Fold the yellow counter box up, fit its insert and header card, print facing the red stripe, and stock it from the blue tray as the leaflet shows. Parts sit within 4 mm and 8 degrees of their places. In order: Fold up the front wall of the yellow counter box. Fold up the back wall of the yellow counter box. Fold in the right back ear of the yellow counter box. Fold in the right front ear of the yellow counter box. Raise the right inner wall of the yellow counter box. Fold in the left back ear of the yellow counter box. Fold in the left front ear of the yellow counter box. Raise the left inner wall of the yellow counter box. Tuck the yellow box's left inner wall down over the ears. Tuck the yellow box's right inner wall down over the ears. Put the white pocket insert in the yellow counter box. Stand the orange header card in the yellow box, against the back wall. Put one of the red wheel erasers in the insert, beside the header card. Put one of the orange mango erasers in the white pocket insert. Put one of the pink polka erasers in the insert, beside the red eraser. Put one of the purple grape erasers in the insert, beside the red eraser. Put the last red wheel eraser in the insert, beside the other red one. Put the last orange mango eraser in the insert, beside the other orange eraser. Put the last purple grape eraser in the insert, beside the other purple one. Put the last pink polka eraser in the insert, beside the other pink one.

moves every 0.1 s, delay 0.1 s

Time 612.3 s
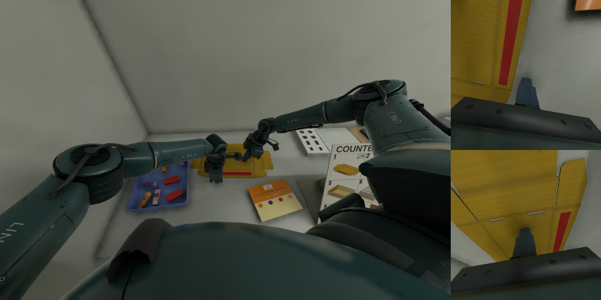C547 R520641365465594500504502400000e584544326 L489644333500600500499500400000e440556287 E476547

L500503512501500500500
L500497513506500500500
L501491508511500500500
L500488506514500500500e481488502
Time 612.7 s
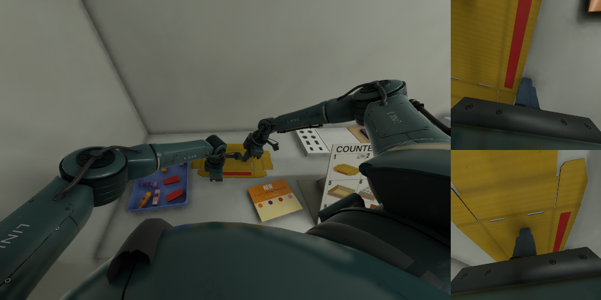C547 R520641365465594500504502400000e584544325 L489643336500600508499508400000e439554287 E476547

L500489507514500500500e484491501
L501491509513500500500
L501492511512500500500
L501494513511500500500
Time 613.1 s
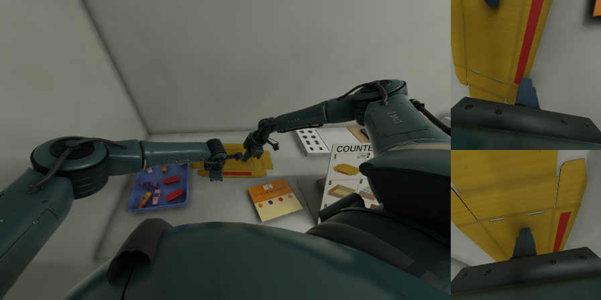C547 R520641365465594500504502400000e584544325 L490638340500596528499528404000e435550288 E476547

L500496516509500500500e498503499
L500500519508500500500e500511498
L499504521507500500500e503512498
L500508520505500500500
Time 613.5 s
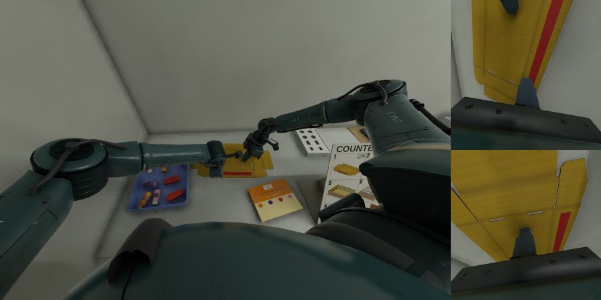C547 R520641365465594500504502400000e584544325 L490638347500592539499539408000e435553287 E476547

L500511517503500500500
L499508510502500500500
hold
L500501500
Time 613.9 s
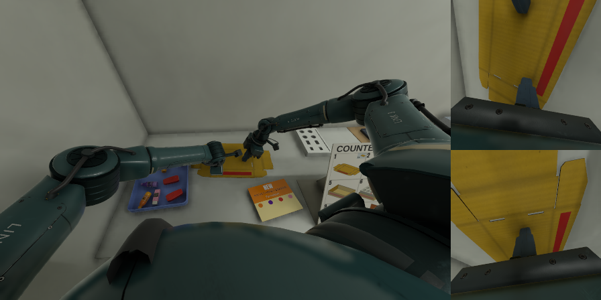C547 R520641365465594500504502400000e584544325 L490641352500591542499542409000e438556287 E476547

hold
hold
hold
L498491481484501500500
L496483461469501501500
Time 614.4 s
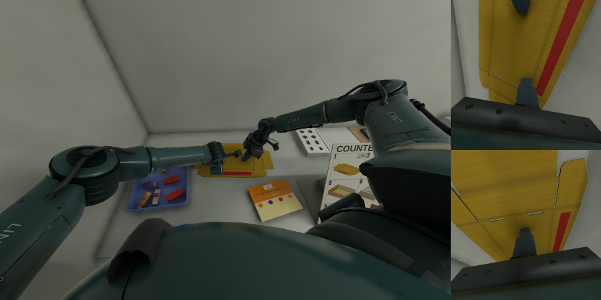C547 R520641365465594500504502400000e584544325 L489639349500594535499535406000e437554287 E476547

L497489457466501500500
L499504463471501500500
L500517477481501500500
L501523492
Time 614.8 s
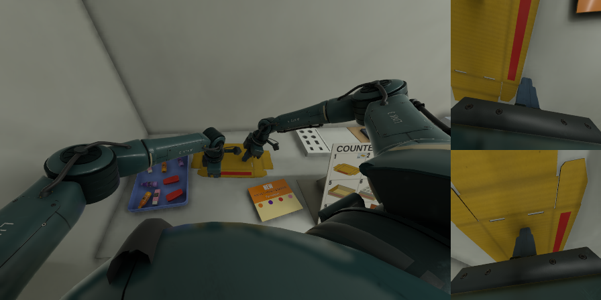C547 R520641365465594500504502400000e584544325 L488639334500600496497496400000e439556287 E476547

L500521499
L500513501
L500506501
hold
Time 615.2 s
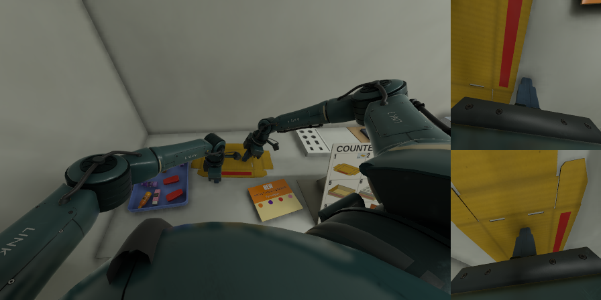C547 R520641366465594500504502400000e584544326 L489644334500600495497495400000e442560286 E476547

hold
R490498502495500497500
R478489509491501495500
R463489518489502493500
R459496520487503491500
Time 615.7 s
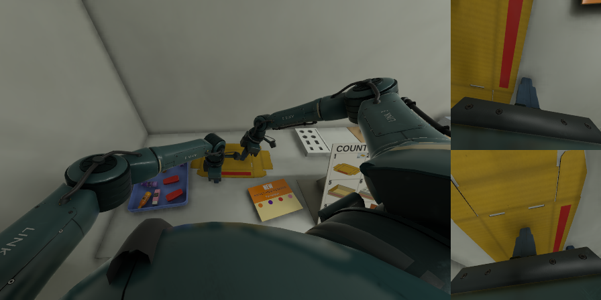C547 R514638368470595493503493400000e573544330 L489644333500600495497495400000e442560286 E476547

R464504516489503492500
R475509511493502495500
R489513506
R497514502
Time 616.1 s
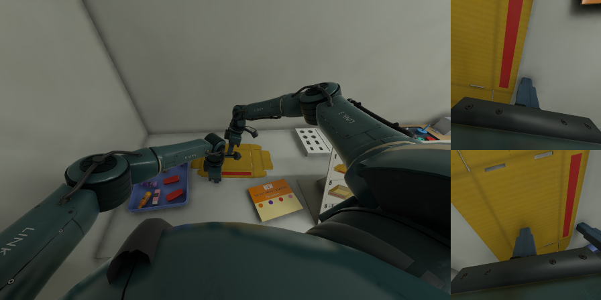C547 R501640374478596480498479402000e553551333 L489644333500600495497495400000e442560286 E476547

R501510501500500500500
R501509501 L500505501
hold
hold
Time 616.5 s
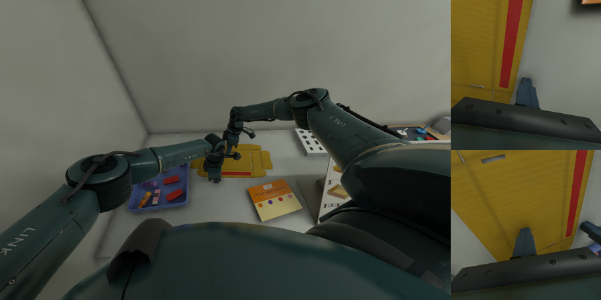C547 R501641374478595480498479402000e552552334 L489644334500600495497495400000e442560286 E476547

L499504507
L498503512499501500500
L498503514
L498502510501501500500
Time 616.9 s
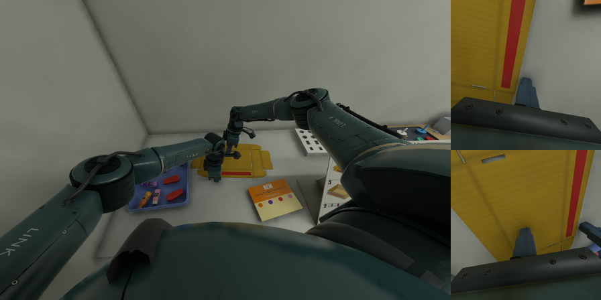C547 R501641374478595480498479402000e552552334 L488644336500600494496494400000e445561286 E476547

L499498508
L499493509
L501488508
L501486507
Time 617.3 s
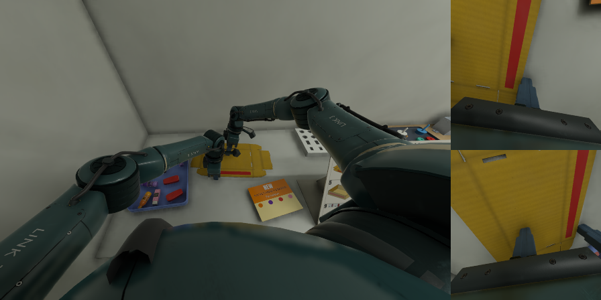C547 R501641375478596480498479402000e552552334 L488643338500600494495494400000e446560286 E476547

L501487508
L501491507
L501500495503500500500
L501509483505500500500
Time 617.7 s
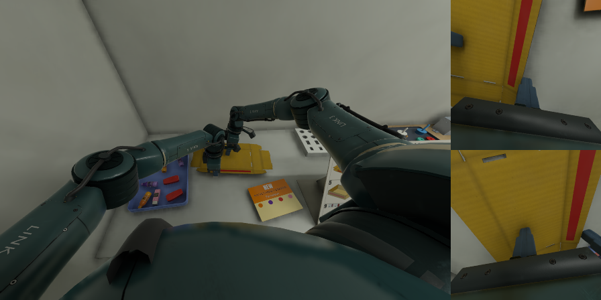C547 R501641375478596480498479402000e552552334 L488638339500600495496495400000e444557287 E476547

L500516484504500499500
L500517496502500499500
L500511507501500500500
L500503512502500500500
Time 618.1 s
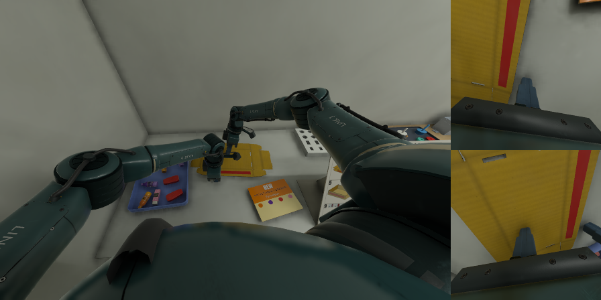C547 R501641375478596480498479402000e552552334 L488643334500600499495499400000e439559286 E476547

L500496511506500500500
L501491508511500500500
L500488507514500499500
L500489508514500499500
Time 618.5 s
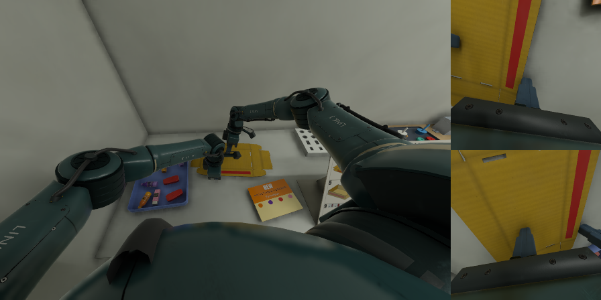C547 R501641375478596480498479402000e552552334 L488642338500599511495511401000e436555287 E476547

L501490511513500499500
L501491513513500499500
L501493517512500499500
L501496520510500500500
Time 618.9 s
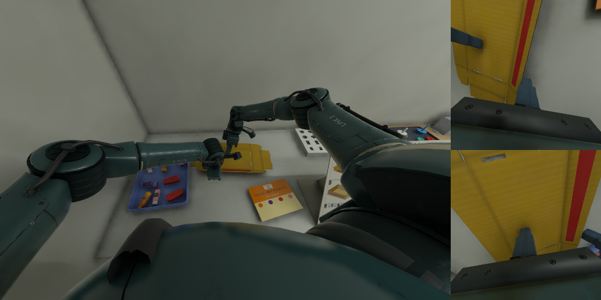C547 R501641375478596481498480402000e552552334 L488638341501596529496529404000e432551287 E476547

L501500522508500500500
L501504521507500500500
L500508520505500500500
L500511517504500500500
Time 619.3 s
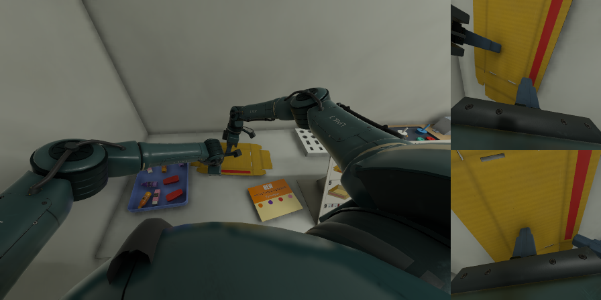C547 R501641375478596481498480402000e552552333 L489638350501592540496540409000e436554287 E476547

L500508510
hold
L500501501
hold
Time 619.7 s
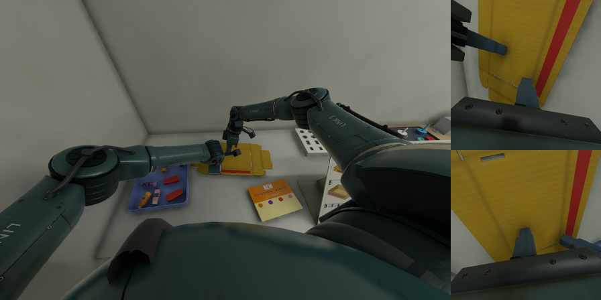C547 R501641375478596481498480402000e552552333 L489640353502590543496543410000e438555287 E476547

hold
hold
L498490481484500501500
L496481462470501501500
L498490458469502500500
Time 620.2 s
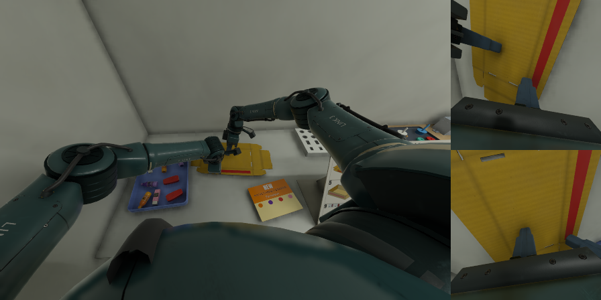C547 R501641375478596481498480402000e552552333 L488636346501597523495523403000e436552287 E476547

L498509466475501501500
L499521481485500501500
L500524496
L500518506
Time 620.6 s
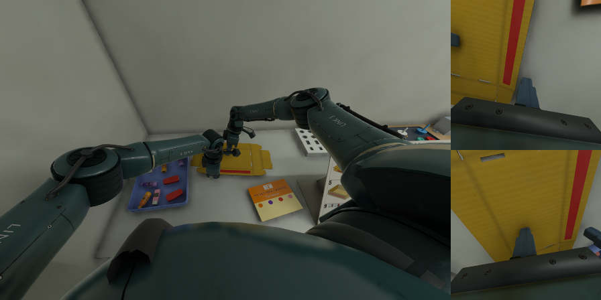C547 R501641375478596481498480402000e552552333 L488642336500600500494500400000e440558286 E476547

L500508511501500500500
L500498511506500500500
L500493510511500500500
L501490511514500499500
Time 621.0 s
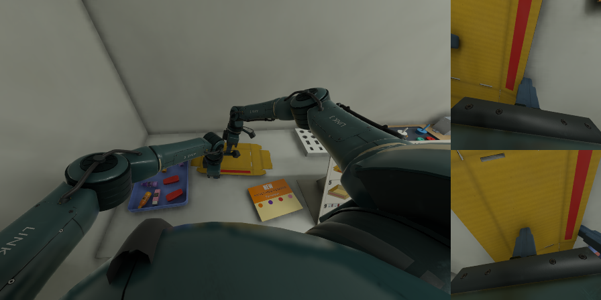C547 R501641375478596481498480402000e552552334 L488643340500600507494507400000e440558287 E476547

L501490513515500499500
L502490514514500498500
L502491516513500498500
L502494518512500499500
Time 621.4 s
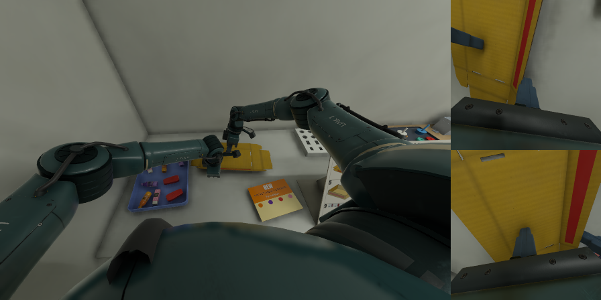C547 R501641375478596481498480402000e552552334 L488639344502596527494527404000e435553287 E476547

L502497518511500500500
L501499519509500499500
L501503520507500499500
L501508519505500500500
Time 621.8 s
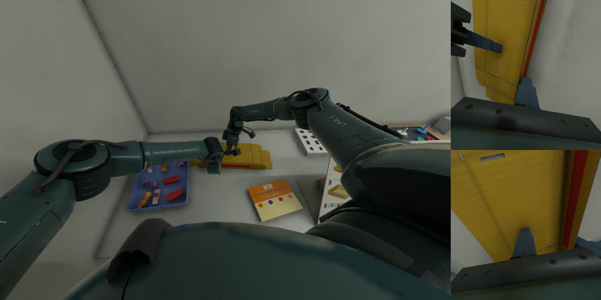C547 R501641375478596481498480402000e552552334 L489638351502592539494539408000e436553287 E476547

L500511516504500500500
L500510509e504512497
hold
hold
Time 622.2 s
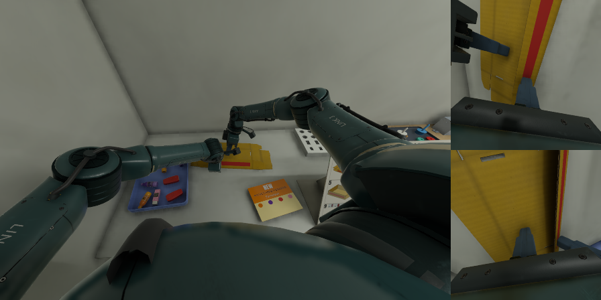C547 R501641375478596481498480402000e552552334 L489640355503590543494543410000e438557287 E476547

hold
L499495501498500500500
L500486500496500500500
L500480501496500500500
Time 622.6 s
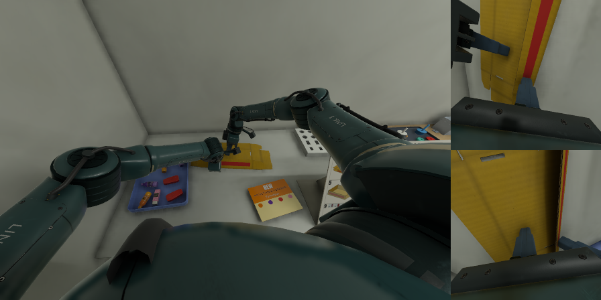C547 R501641375478596481498480402000e552552333 L489639355503591541494541409000e438556287 E476547

R502509496 L500480501496500500500
R506509489 L500481504496500500500
R510509480 L501485505496500500500
R513509474 L504492502497500500500
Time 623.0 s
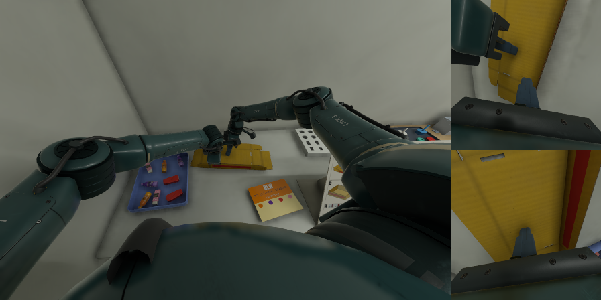C547 R502641372478596481498480402000e556551333 L489630356503594535494535407000e438551288 E476547

R513509475 L507500498
R509509484 L505503497
R505509493
hold
